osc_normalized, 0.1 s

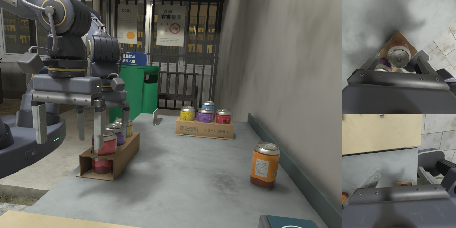R 439 -363 982, 0 0 -100, -100 8 0, 106. L 437 -162 935, 0 0 -100, -81 -58 0, 105. Base. Camera 654 -803 1142, -5 98 -21, 100 7 6

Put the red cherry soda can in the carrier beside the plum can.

[0.000, 0.000, 0.000, 0.000, 0.000, 0.000, -0.93, -0.049, 0.062, 0.106, 0.000, 0.000, 0.000, -0.92, 0.000, 0.000, 0.000]
